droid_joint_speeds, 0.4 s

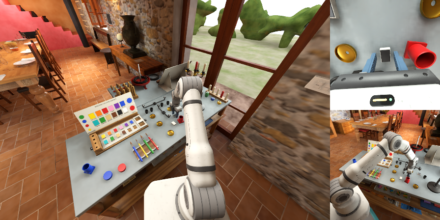R joints 5 54 82 0 44 -119, 690 -58 22, 0 0 -100, -91 -41 0, 44. Torso joints 448. Base. Camera 6 138 745, 72 -11 -68, -15 -99 0

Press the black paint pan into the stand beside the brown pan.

[0.00, 0.00, -0.01, 0.00, 0.00, 0.00, 1.00, 0.000, 0.000, 0.000, 0.000]
